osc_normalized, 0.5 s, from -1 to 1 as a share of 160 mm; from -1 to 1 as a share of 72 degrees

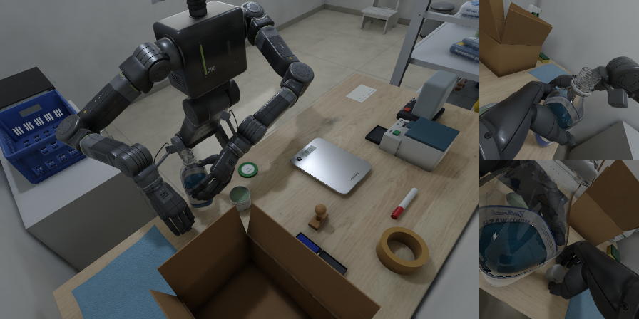R 371 -437 927, 0 0 -100, 100 8 0, 44, tips 15 17 124, 21 76 125, 4 77 125, -12 77 122, -27 83 109. L 338 -345 1001, -59 -66 -47, -75 66 0, 91, tips 15 6 124, 21 -99 126, 4 -100 125, -12 -100 122, -28 -100 104. Camera 844 -557 1596, -56 42 -71, 67 73 -9

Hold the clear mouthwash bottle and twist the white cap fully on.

[0.002, -0.001, 0.010, 0.000, 0.000, 0.000, 0.66, 0.009, 0.101, -0.024, 0.001, -0.053, -0.011, -0.001, -0.032, -0.007, 0.000, -0.048, 0.000, -0.001, -0.077, 0.001, -0.017, -0.015, 0.000, 0.000, 0.000, 0.000, -0.19, 0.000, -0.085, 0.000, -0.001, 0.050, 0.000, 0.000, 0.039, -0.005, 0.000, 0.057, 0.000, 0.006, 0.053, 0.020]
